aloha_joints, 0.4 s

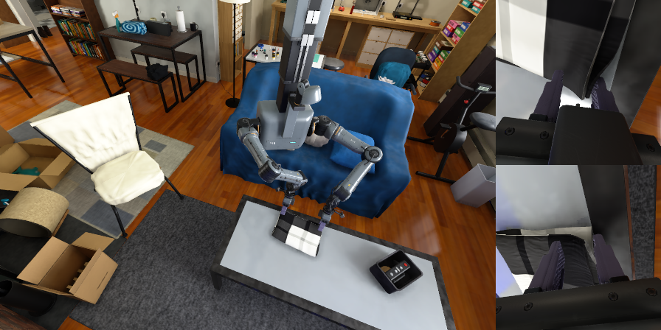R joints 87 -12 -126 98 -75 -22 146, 366 3 36, 34 -21 -92, -78 48 -40, 40. L joints 84 49 -121 103 -33 -19 14, 504 220 35, 34 -21 -92, -78 48 -40, 40. Torso joints 414. Base. Camera 1073 -397 1310, -66 12 -74, 12 99 5
[1.460, 0.847, -2.106, 1.797, -0.571, -0.329, 0.242, 0.43, 1.511, -0.211, -2.195, 1.713, -1.307, -0.387, 2.542, 0.42, 0.414, 0.000, 0.000, 0.000]

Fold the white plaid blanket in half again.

[1.559, 0.855, -2.074, 1.847, -0.784, -0.257, 0.343, 0.43, 1.596, -0.132, -2.109, 1.827, -1.285, -0.286, 2.525, 0.42, 0.418, 0.000, 0.000, 0.000]
